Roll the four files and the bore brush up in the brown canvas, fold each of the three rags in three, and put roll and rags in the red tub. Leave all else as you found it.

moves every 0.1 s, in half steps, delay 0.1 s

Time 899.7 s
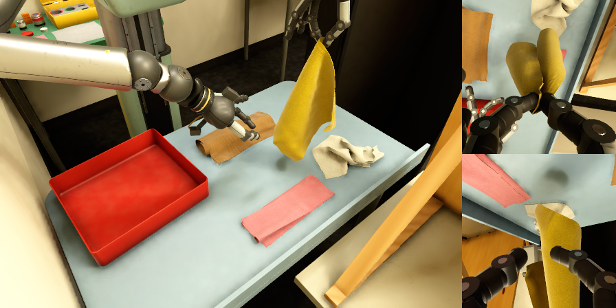C544 R513625404573567515479501598021t500479645i523602629m500519647r477603629e390554371 L551575420504600494571493430000t500508646i523423645m500494648r477422645e554488496

L494496498
hold
hold
hold
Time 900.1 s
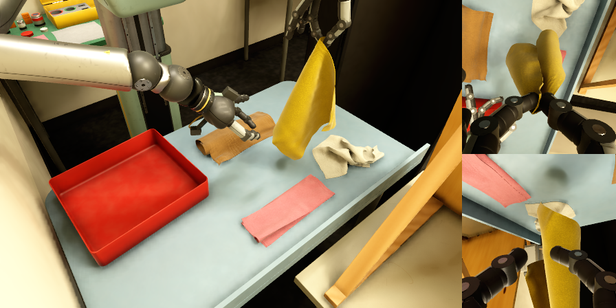C544 R513625404573567515480500598021t500479645i523602629m500519647r477603629e390555371 L551574420504600494572493431000t500508646i523423645m500494648r477422645e554488496

hold
L493498496
L493500496
hold
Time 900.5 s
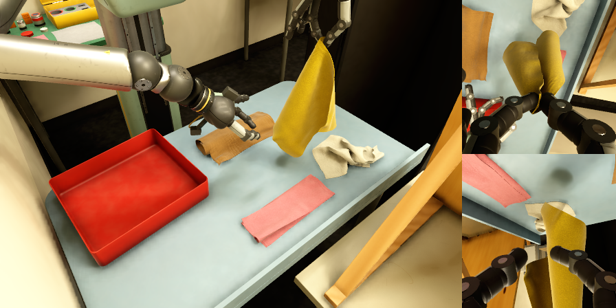C544 R513625404573567515480500598021t500479645i523602629m500519647r477603629e390555371 L551574420504600494572493431000t500508646i523423645m500494648r477422645e554488496

hold
hold
hold
hold
